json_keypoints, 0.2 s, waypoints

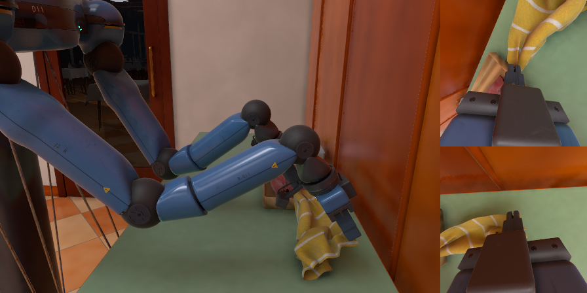R 743 -104 106, 53 8 -85, 15 -99 -1, 2. L 651 108 119, 51 9 -86, -77 -40 -50, 2. Base. Camera 559 -714 468, -13 95 -29, 99 14 -1
{"right": {"points": [680.0, -113.9, 208.0, 741.4, -92.8, 106.4, 744.7, -114.7, 106.3]}, "left": {"points": [589.9, 96.9, 221.5, 642.3, 103.2, 113.2, 659.1, 111.9, 124.0]}, "base": [0.0, 0.0, 0.000]}

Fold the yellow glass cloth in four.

{"right": {"points": [656.0, -144.9, 224.5, 719.1, -118.8, 125.3, 723.7, -138.3, 125.1]}, "left": {"points": [574.9, 86.4, 225.5, 632.2, 99.5, 120.4, 647.7, 105.5, 131.5]}, "base": [0.0, 0.2, 0.000]}
